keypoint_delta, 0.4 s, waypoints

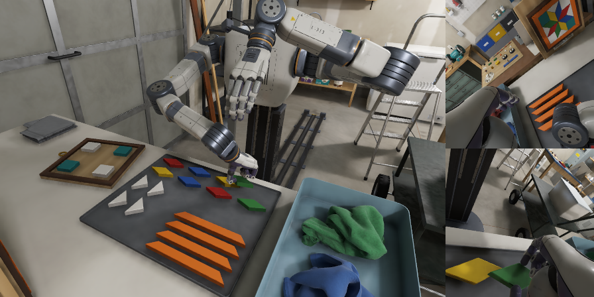R 78 555 711, 0 100 -1, 86 1 51, 20, tips 17 21 107, 17 70 109, 6 43 67, -10 40 59, -22 40 54. L 51 249 620, 0 100 0, 45 0 89, 96, tips 15 12 123, 21 -106 124, 4 -106 125, -13 -107 122, -28 -104 102. Base. Camera 608, 1 52 86, 100 -3 0

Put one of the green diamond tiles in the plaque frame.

R372497525511500515491499485t500512496i502487495m500500497r500501498l500501498 L500500500499500500499500500 B500500500
